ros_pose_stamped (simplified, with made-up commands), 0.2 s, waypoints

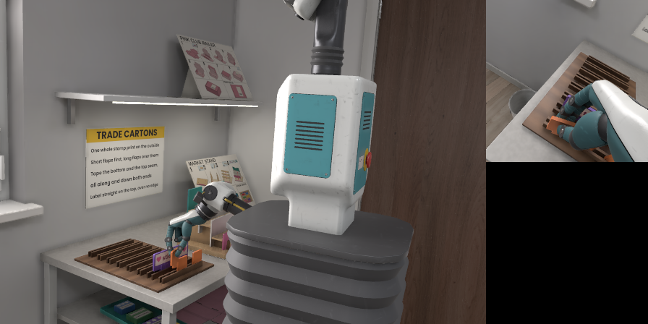R 446 -183 102, 1 31 -95, 100 0 1, 1, tips 15 39 124, 24 54 126, 6 56 125, -10 43 55, -22 41 51. Base. Camera -242 906 575, 40 -90 -15, -91 -41 6
pose: {position: {x: 0.4461, y: -0.1833, z: 0.1021}, orientation: {x: -0.698, y: -0.699, z: -0.115, w: 0.106}}
gripper: {position: 0.0010}
thumb: {thumb_x: 0.0146, thumb_y: 0.0388, thumb_z: 0.1242}
index: {index_x: 0.0242, index_y: 0.0538, index_z: 0.1258}
middle: {middle_x: 0.0062, middle_y: 0.0558, middle_z: 0.1250}
ring: {ring_x: -0.0105, ring_y: 0.0434, ring_z: 0.0555}
little: {little_x: -0.0220, little_y: 0.0414, little_z: 0.0507}
base: {forward: 0.0000, left: 0.0000, turn_left: 0.000}

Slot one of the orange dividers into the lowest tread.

pose: {position: {x: 0.4452, y: -0.2002, z: 0.1300}, orientation: {x: -0.724, y: -0.672, z: -0.121, w: 0.099}}
gripper: {position: 0.0000}
thumb: {thumb_x: 0.0174, thumb_y: 0.0549, thumb_z: 0.1182}
index: {index_x: 0.0217, index_y: 0.0442, index_z: 0.1221}
middle: {middle_x: 0.0053, middle_y: 0.0486, middle_z: 0.1215}
ring: {ring_x: -0.0103, ring_y: 0.0429, ring_z: 0.0555}
little: {little_x: -0.0215, little_y: 0.0414, little_z: 0.0507}
base: {forward: 0.0000, left: 0.0001, turn_left: 0.000}
